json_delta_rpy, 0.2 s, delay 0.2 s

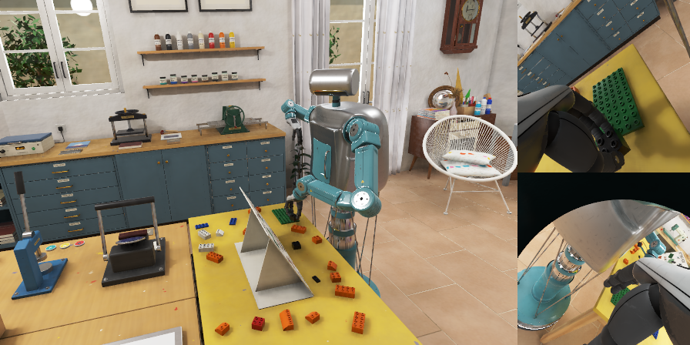R 102 -398 291, 1 0 -100, 0 100 0, 96, tips 15 -12 123, 21 106 124, 4 106 125. L 303 81 52, 0 1 -100, -31 95 1, 27, tips 16 -25 124, 21 -67 125, 4 -67 125. Base. Camera 795 1385 756, -23 -92 -33, -96 26 -5

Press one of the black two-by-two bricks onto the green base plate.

{"left": {"position": {"x": -1.4, "y": -17.5, "z": -7.6}, "rotation": {"roll": -0.5, "pitch": 0.0, "yaw": -4.0}, "grip": 0.12}}
